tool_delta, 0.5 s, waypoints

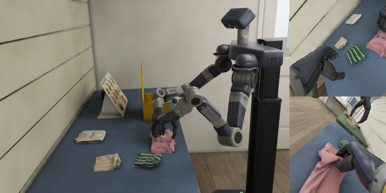R 71 661 1478, 0 98 -19, 0 -19 -98, 6, tips 16 39 122, 21 60 125, 4 61 125, -13 57 122, -27 59 109. L 70 542 1181, -8 100 3, 96 9 -28, 59, tips 15 -10 124, 21 -84 125, 4 -84 125, -12 -85 121, -28 -87 109. Base. Camera 728, -1 29 96, 100 4 0

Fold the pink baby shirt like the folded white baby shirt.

R499499501501500500494t501506498i499496498m500498499r500500500l500500500 L500501500500500500499t500500500i500501500m500500500r500499500l500500500 B500500500
